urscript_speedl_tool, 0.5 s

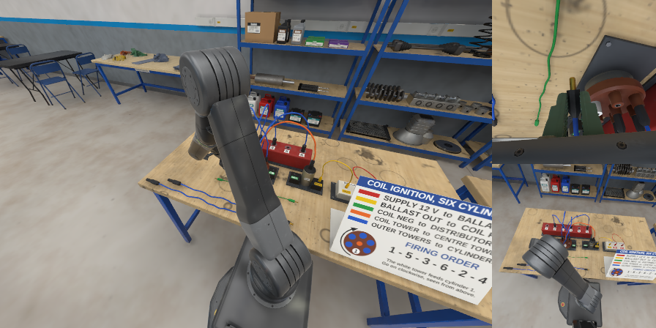R -31 568 548, 53 85 3, 0 -4 100, 14. Base. Head 22 44. Camera 658, 0 70 72, 100 0 0

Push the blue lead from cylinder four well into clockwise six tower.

speedl(in_tool([-0.144, 0.042, 0.047, -0.20, -0.61, -0.28]), a=5)
rq_move(255)
set_base([0.000, 0.000, 0.000])
set_head([0.00, 0.00])
